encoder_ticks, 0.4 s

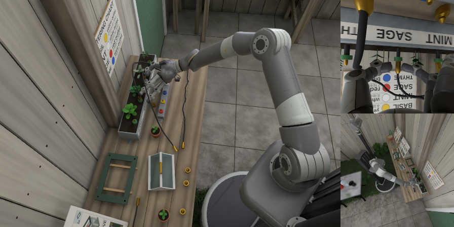R joints 37 61 29 87 68 39 123, 827 -9 122, 66 60 -45, -67 74 2, 21, tips 0 -24 158, 30 122 160, 0 20 160, -30 115 165. Torso joints 796. Base. Camera 164 471 1150, 36 -35 -87, -73 -68 -3
2465,2745,2377,3036,2818,2488,3452,21,0,-24,158,30,122,160,0,20,160,-30,115,165,796,0,0,2048

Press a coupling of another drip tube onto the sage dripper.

2466,2744,2375,3036,2798,2507,3458,20,0,-23,158,30,125,156,0,21,160,-30,142,137,796,0,0,2048
